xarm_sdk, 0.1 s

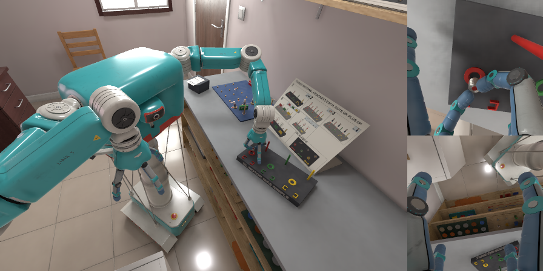R 339 -247 324, 0 0 -100, 0 100 0, 126, tips 0 -73 123, 72 0 123, 0 72 123, -72 0 123. L 482 261 62, 0 -1 -100, 74 67 -1, 10, tips 0 12 111, 86 0 116, 0 -11 111, -87 0 116. Base. Camera 629 -386 745, -40 59 -70, 82 57 2
right.set_servo_cartesian([339.1, -247.1, 323.7, 180.0, -0.1, 180.0])
right.set_gripper_position(850)
right.move_thumb(0.0, -72.6, 123.2)
right.move_index(72.4, 0.0, 123.3)
right.move_middle(0.0, 72.4, 123.3)
right.move_ring(-72.4, 0.0, 123.3)
left.set_servo_cartesian([482.5, 260.6, 61.9, -179.6, 0.2, 132.1])
left.set_gripper_position(64)
left.move_thumb(0.0, 11.8, 110.8)
left.move_index(86.1, 0.0, 116.0)
left.move_middle(0.0, -11.2, 111.4)
left.move_ring(-86.5, 0.0, 116.4)
base.move(0.0, 0.0, 0.0)

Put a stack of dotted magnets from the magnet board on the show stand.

right.set_servo_cartesian([339.1, -247.2, 323.7, 180.0, -0.1, 180.0])
left.set_servo_cartesian([482.7, 259.5, 59.6, -179.6, 0.2, 132.1])
left.set_gripper_position(0)
left.move_thumb(0.0, 9.3, 109.3)
left.move_index(85.8, 0.0, 116.2)
left.move_middle(0.0, -8.2, 109.7)
left.move_ring(-90.0, 0.0, 113.5)
